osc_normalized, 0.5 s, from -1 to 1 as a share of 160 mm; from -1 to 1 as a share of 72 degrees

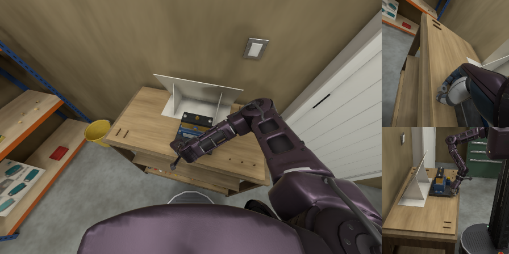R 367 73 30, 0 0 -100, 79 61 0, 11, tips 13 23 105, 12 56 106, 5 36 62, -8 34 56, -18 33 50. Base. Head 0 57. Camera 121 -1 653, 54 0 -84, 0 -100 0

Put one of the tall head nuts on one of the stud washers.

[-0.002, 0.000, -0.014, 0.000, 0.000, 0.000, 1.00, 0.005, 0.042, -0.013, 0.006, -0.047, -0.011, 0.000, 0.000, -0.007, 0.000, 0.000, -0.007, -0.001, 0.000, -0.006, 0.000, 0.000, 0.000, 0.000, 0.000]
